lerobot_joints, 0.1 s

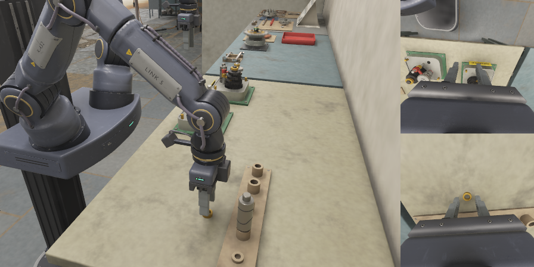R joints -5 45 -18 83 -9 52 -2, 543 -273 886, 0 0 -100, 0 100 0, 38. L joints -34 -17 -43 113 -32 78 -3, 285 376 1066, 0 0 -100, 1 100 0, 41. Torso joints 518. Base. Camera 679 -784 1358, -25 84 -49, 96 29 0
{"right_j1.pos": -5.1, "right_j2.pos": 44.5, "right_j3.pos": -18.1, "right_j4.pos": 82.7, "right_j5.pos": -9.2, "right_j6.pos": 51.6, "right_j7.pos": -2.1, "right_grip.pos": 34, "left_j1.pos": -33.6, "left_j2.pos": -16.8, "left_j3.pos": -43.4, "left_j4.pos": 113.2, "left_j5.pos": -32.0, "left_j6.pos": 77.9, "left_j7.pos": -2.7, "left_grip.pos": 38, "t1.pos": 518.2, "forward.pos": 0.0, "left.pos": 0.0, "turn_left.pos": 0.0}

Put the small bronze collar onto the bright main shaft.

{"right_j1.pos": -4.3, "right_j2.pos": 46.2, "right_j3.pos": -17.9, "right_j4.pos": 83.0, "right_j5.pos": -9.1, "right_j6.pos": 49.6, "right_j7.pos": -2.1, "right_grip.pos": 34, "left_j1.pos": -33.6, "left_j2.pos": -16.8, "left_j3.pos": -43.3, "left_j4.pos": 113.1, "left_j5.pos": -32.0, "left_j6.pos": 77.9, "left_j7.pos": -2.7, "left_grip.pos": 38, "t1.pos": 518.2, "forward.pos": 0.0, "left.pos": 0.0, "turn_left.pos": 0.0}
